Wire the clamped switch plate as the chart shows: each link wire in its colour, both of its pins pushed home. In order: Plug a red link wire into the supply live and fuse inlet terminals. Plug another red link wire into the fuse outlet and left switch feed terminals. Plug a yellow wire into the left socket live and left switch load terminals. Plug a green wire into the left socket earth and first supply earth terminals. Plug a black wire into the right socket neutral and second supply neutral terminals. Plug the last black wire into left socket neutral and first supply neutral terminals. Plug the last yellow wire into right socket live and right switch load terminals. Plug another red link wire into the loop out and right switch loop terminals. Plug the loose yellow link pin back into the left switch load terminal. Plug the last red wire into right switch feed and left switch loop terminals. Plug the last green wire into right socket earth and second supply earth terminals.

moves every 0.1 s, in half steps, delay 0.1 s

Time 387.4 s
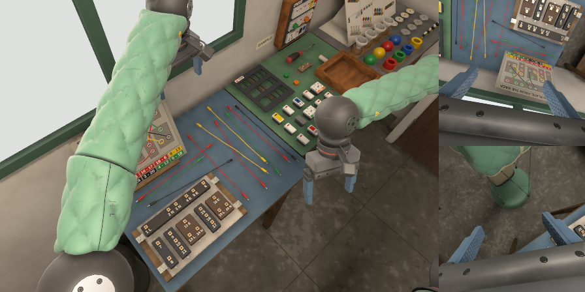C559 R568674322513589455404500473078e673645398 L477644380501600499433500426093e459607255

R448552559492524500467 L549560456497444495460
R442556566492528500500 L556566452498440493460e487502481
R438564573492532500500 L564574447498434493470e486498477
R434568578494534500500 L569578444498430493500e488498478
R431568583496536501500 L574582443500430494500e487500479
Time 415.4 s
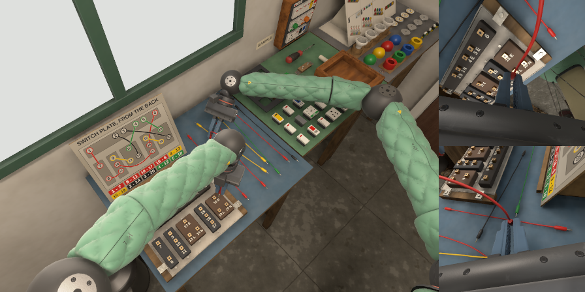C559 R491736395466563430410500544007e632684404 L501725340496599486597500475007e443621242

R439480385502498499500e433494492 L437492439541444496500
R435480384502494499500e420496488 L435498440542442500500
R433484383504492499500 L433504440543442505500
R433484385504490499500e404496479 L433504444541444510500e464528393
R431490385504488499500e397496475 L431512445540442514500e460560400
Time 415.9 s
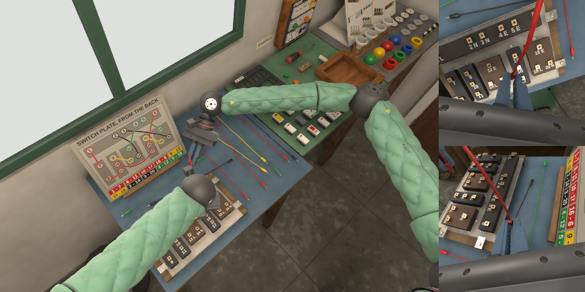C559 R474732366470565430408500540007e615680402 L484724325494597522597500525007e432621207

R431492389504486499500e392496469 L429514451536444517500e466564420
R430494389504486499500e388500464 L431514454535446521500e464580433
R431494391505486497500e387500459 L434514457532450525500e470576453
R435500398505486497500e393504455 L439516460528454523500e480560475
R441504405504486499500e398506452 L445516467524456524500e487540496
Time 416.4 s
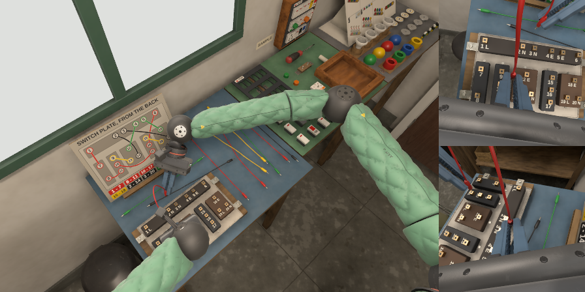C559 R455731338480568430404501528007e589677393 L466729312464584541575500567007e425637189

R449508420504490501500 L454518471518462522500e490534512
R460512433504492501500 L465520479511470518500e492528520
R466514446504492501500 L472518483509476513500e494528521
R482508471 L485510489504486507500e497518518
Le499508510
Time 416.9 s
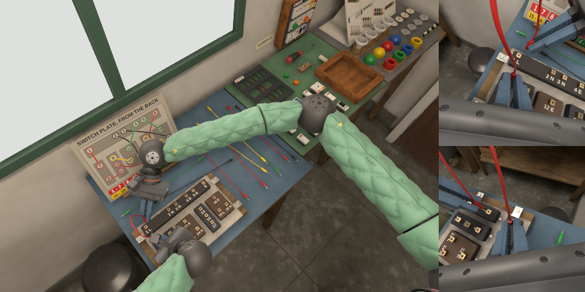C559 R443734319486571431402500519007e574678385 L455734306441571537553499585007e423643191

R504498499 L504496499499498502500
hold
hold
hold
hold
